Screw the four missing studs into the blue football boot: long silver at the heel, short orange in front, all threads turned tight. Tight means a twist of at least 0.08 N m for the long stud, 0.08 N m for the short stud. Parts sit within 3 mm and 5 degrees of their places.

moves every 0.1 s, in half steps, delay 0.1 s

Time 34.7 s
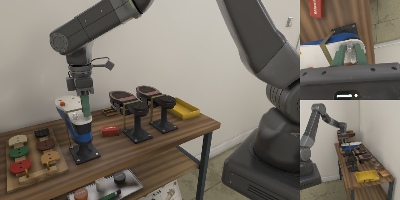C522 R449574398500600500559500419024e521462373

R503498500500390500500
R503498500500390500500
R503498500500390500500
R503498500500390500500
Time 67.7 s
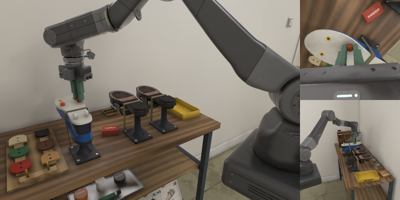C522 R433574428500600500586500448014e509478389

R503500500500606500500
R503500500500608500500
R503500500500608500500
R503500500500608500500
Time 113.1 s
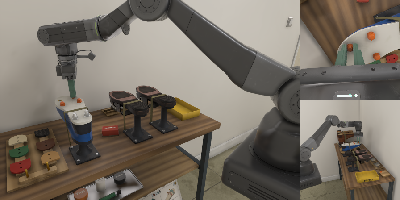C522 R424574438500600500508500400014e503491394

R503500500500610500500
R503500500500612500500
R501500501500612500500
R501500501500610500500
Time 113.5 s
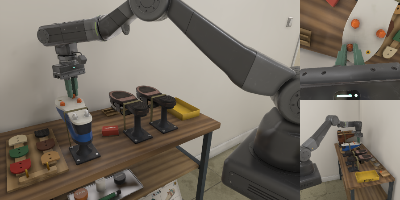C522 R424574438500600500431500428014e503491394

R503500503501610501500
R503500503501610501500
R503500503500610500500
R503500503500610500500
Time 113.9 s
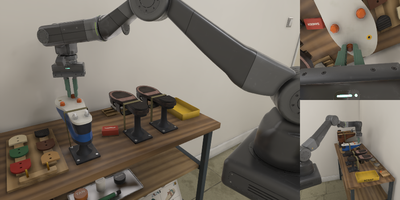C522 R424574437500600500400500502014e503491394

R503500503500612500500
R503498503500612500500
R503498503501610499500
R504498502501608499500
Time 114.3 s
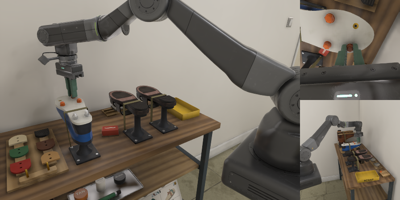C522 R424574438500600499435501576014e502491394

R504498502503600500500
R504498502501586501510
R504498502500552500500
hold
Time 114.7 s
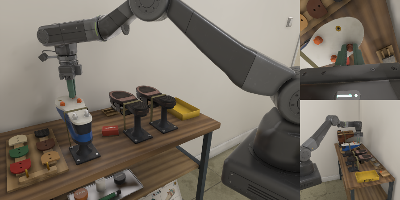C522 R424574438500600500498500600014e503491394

hold
R503498500500494500500
R503498500500464500500
R503498500500430500500
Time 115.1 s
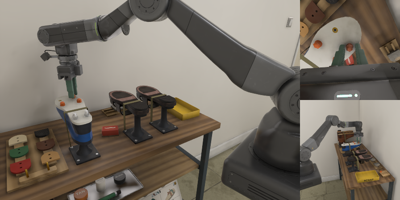C522 R424574438500600500496500600024e503491395

R503498500500406500500
R503498500500396500500
R503498500500392500500
R503498500500390500500
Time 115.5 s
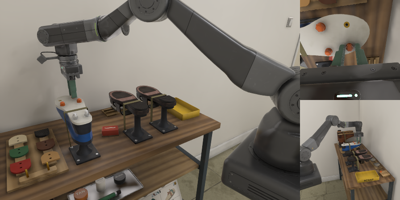C522 R424574438500600500431500573024e502491394

R503498500499390501500
R503498500499390501500
R503498500500390500500
R501498499500390500500
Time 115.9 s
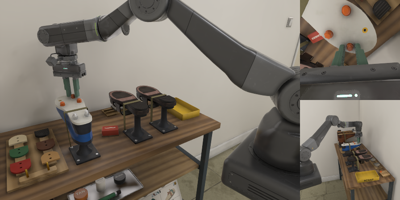C522 R424574438500600500400500497024e503491395

R501498499500390500500
R503498500500390500500
R504498499500390500500
R504498499500392500500
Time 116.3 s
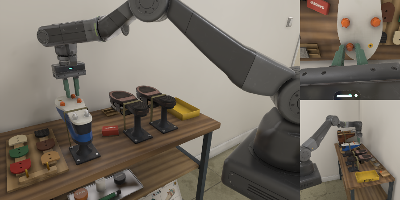C522 R424574438500600500435500424024e502491394

R503496500500392500500
R503496500500390500500
R504498502499390501500
R503498500499390501500
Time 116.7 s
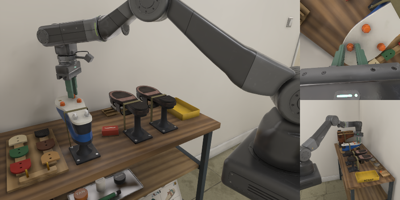C522 R424574438500600500512500401024e503491394

R503498500500390500500
R503498500500390500500
R503498500501390501500
R503498500501390501500
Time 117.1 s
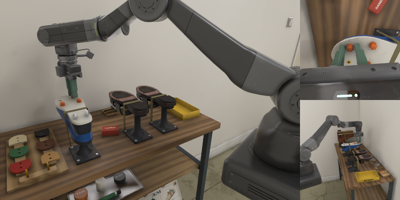C522 R424574438500600500582499443024e503491394

R503498500500390500500
R503498500500392500500
R503498500500402500500
R503498500500416500500
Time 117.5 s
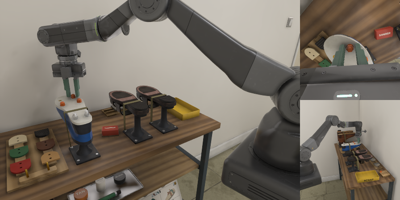C522 R424574438500600500598500521024e503491394

R503498500500450500500
hold
hold
R503498500500500500484
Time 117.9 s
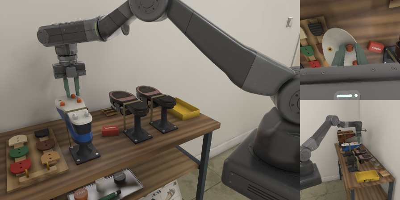C522 R424574438500600500587500549024e503491394

hold
hold
hold
hold
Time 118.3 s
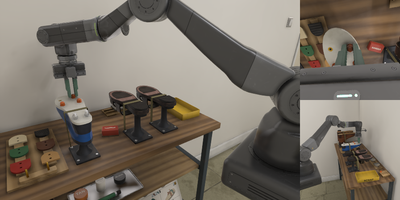C522 R424574438500600500587500549014e502491394

hold
R504498499500536500500
R504498499500574500504
R504498499500594500500
R503498500500604500500
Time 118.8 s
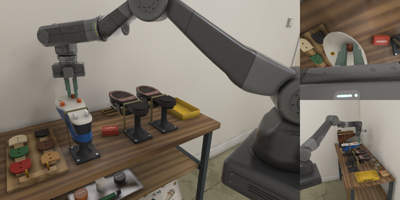C522 R424574438500600500600500506014e503491394

R503498500500610500500
R503498500500610500500
R503498500500610500500
R503498500500610500500
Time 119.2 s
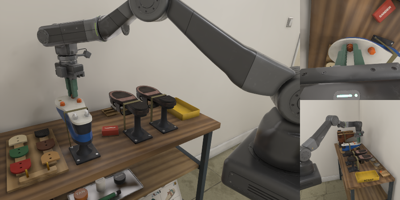C522 R424574438500600500571500430014e503491394

R503498500500610500500
R503498500500610500500
R503498500500610500500
R501498501501610501500
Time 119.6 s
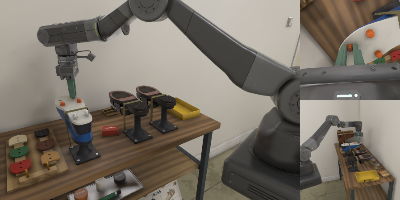C522 R424574438500600500496500400014e503491394

R501498501501610501500
R501498501500610500500
R503498503500610500500
R503498503501608501500
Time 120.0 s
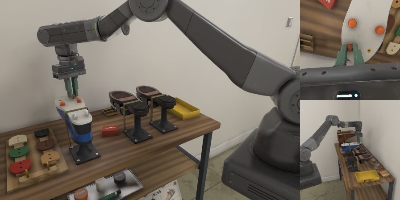C522 R424574438500600500423500436014e503491394

R503498503501608501500
R503498503500610500500
R503498503500610500500
R503498503500610500500
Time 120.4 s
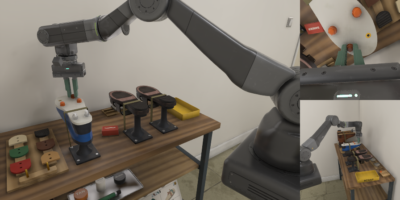C522 R424574437500600499401500513014e503491394

R503498503500610500500
R504498502501610499500
R504498502501610499500
R506498503501608499500
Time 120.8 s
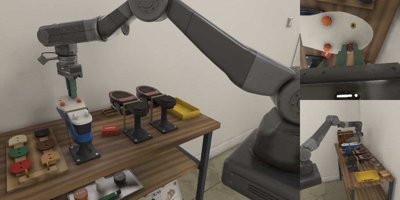C522 R424574438500600499443500582014e503491394

R506498503501600499500
R506498503501586499510
R504498502500550500500
R504498502500516500500
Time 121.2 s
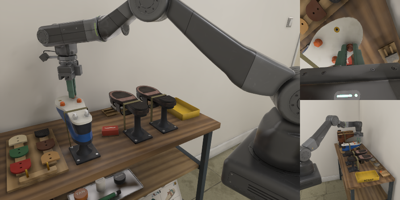C522 R424574438500600499500501600014e503491395

hold
R503498500501494499500
R503498500501464501500
R504498499501430501500
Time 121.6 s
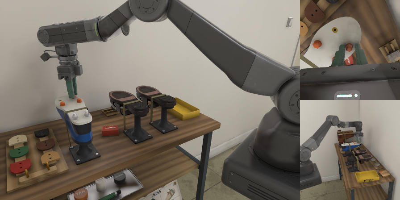C522 R424574438500600500489500599024e503491394

R504498499500406500500
R501498499500396500500
R501498501500392500500
R503498500500390500500
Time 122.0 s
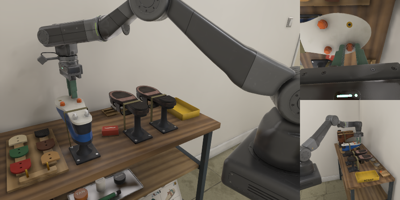C522 R424574438500600500424500565024e503490394

R503498500500390500500
R503498500500390500500
R503498500500390500500
R503498500500390500500
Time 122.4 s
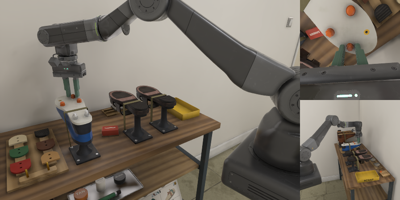C522 R424574438500600500401500487024e503490394

R503498500500390500500
R503498500500390500500
R503498500500392500500
R503498500500392500500
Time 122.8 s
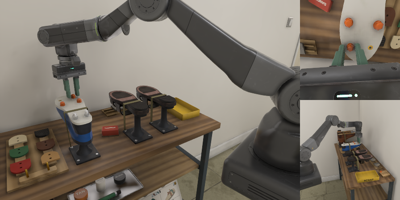C522 R424574438500600500443500418024e503491394

R503498500500390500500
R503498500500390500500
R504498499500390500500
R504498499500390500500
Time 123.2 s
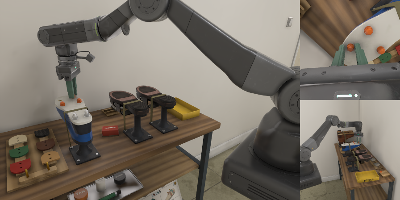C522 R424575438500600500523500403024e503491395

R503496500500390500500
R503498500500390500500
R503498500500390500500
R503498500500390500500
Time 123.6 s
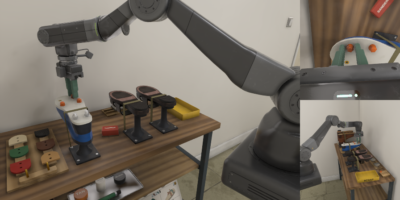C522 R424574438501600500587499451024e503491395

R503498500500390500500
R503498500500392500500
R503496500500402503500
R503498500500416503500
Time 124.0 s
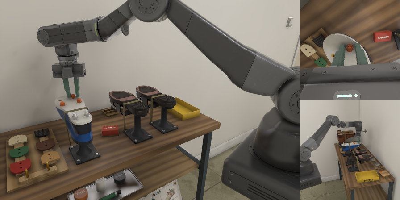C522 R424574438500600500596500529024e503491394

R503498500500450500500
hold
R501498499500498500500
R503496500500500500484
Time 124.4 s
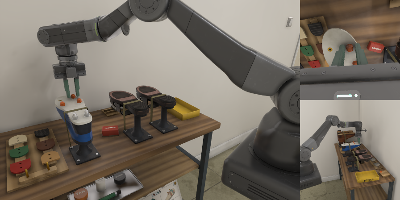C522 R424574438500600500587500550024e503491394

hold
hold
hold
hold
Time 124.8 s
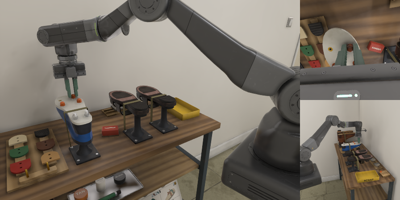C522 R424574438500600500587500549014e502491394

hold
hold
R504498502500500500504
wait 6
R504498502500536500500
R504498502500574500500
R504498502500596500500
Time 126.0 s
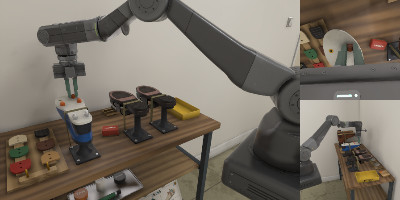C522 R424574438500600500597500525014e503491395

R503498500500606500500
R503498500501610499500
R503498500501610499500
R503498500500610500500
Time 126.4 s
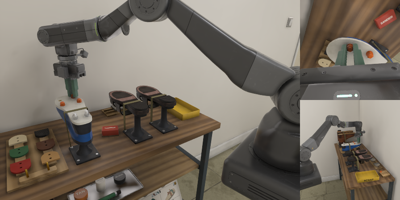C522 R424574438500600500584500446014e503491394

R503498500500610500500
R503498500500610500500
R503498500500610500500
R503498500500610500500
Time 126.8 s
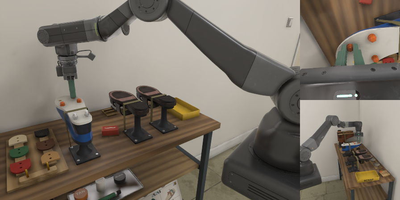C522 R424574438500600500517500401014e503491394

R501498501500610500500
R503498503500610500500
R503498503501610501500
R503498503501610501500
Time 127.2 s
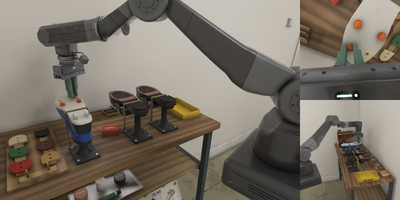C522 R424574438500600500438500421014e503491394

R503498503500608500500
R503498503500610500500
R503498503500610500500
R503498503501610499500
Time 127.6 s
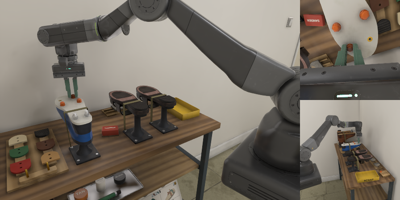C522 R424574437500600499400500493014e503491395

R503498503501610499500
R503498503501610501500
R504498502501610501500
R504498502500610500500
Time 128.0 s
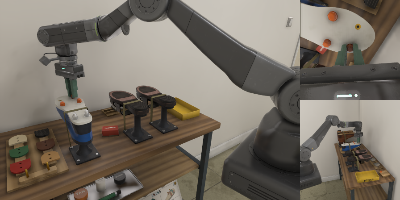C522 R424574438500600500428500569014e503490394

R504498502501608499500
R506498503501600499500
R506498503500584500510
R504498502500550500500
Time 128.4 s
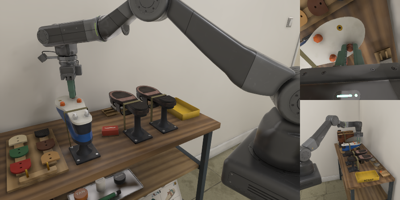C522 R424574438500600500493500600014e503490394

hold
hold
R503498500500494500500
R503500500500464500500
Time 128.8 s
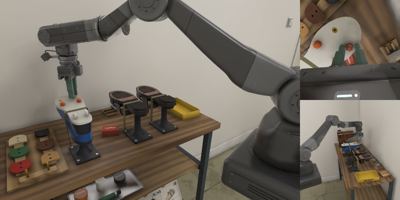C522 R424574438500600500499500600024e503491395

R503500500500430500500
R503498500500408500500
R503496500500396500500
R503498500500390500500
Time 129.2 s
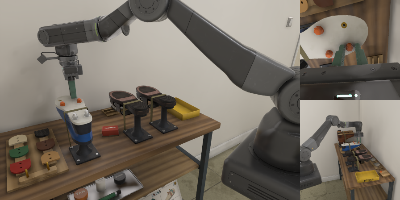C522 R424575438500600500439500579024e503491395

R501498499500390500500
R503498497500390500500
R504498499500390500500
R504498502499390501500
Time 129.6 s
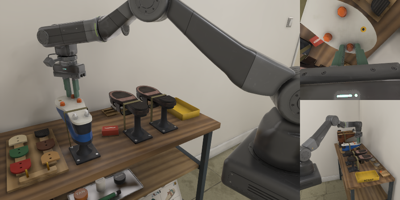C522 R424575438500600500400500508024e503491394

R503498500499390501500
R503498500500390500500
R503498500500390500500
R503498500500392500500
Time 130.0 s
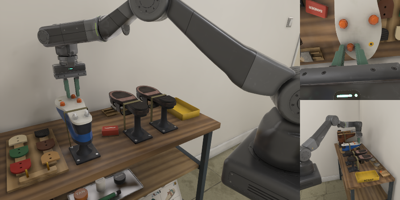C522 R424575438500600500428500431024e503491394

R503496500500392500500
R503496500500390500500
R503498500500390500500
R503500500500390500500
